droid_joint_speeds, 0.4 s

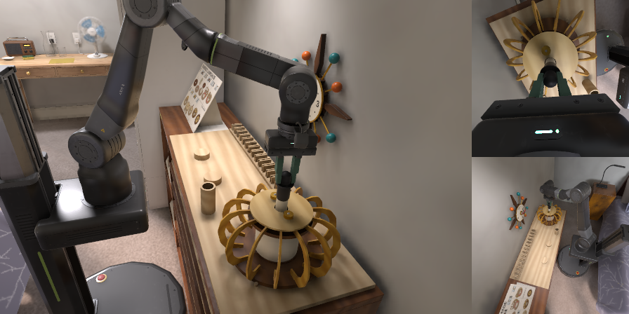R joints 29 36 69 0 75 73, 509 -326 260, 0 0 -100, -98 21 0, 25. Torso joints 469. Base. Camera 196 -855 655, 28 82 -49, 95 -31 4

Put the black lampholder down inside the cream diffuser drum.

[0.00, 0.02, 0.04, 0.00, -0.06, 0.00, 1.00, 0.000, 0.000, 0.000, 0.000]
